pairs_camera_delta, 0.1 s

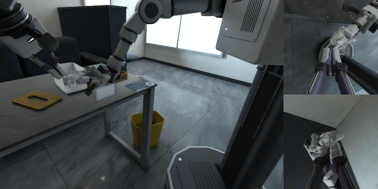R -202 -53 489, -27 18 -95, 71 70 -7, 2. L -226 -60 397, 13 55 83, 56 -73 39, 2. Camera 1096, 4 -89 -45

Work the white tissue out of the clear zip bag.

R: position x=+0 y=-1 z=+3 rotation rx=+0.0 ry=+0.0 rz=+0.0 grip=+16 | L: position x=-1 y=+0 z=-2 rotation rx=-0.3 ry=-0.1 rz=+0.2 grip=-2
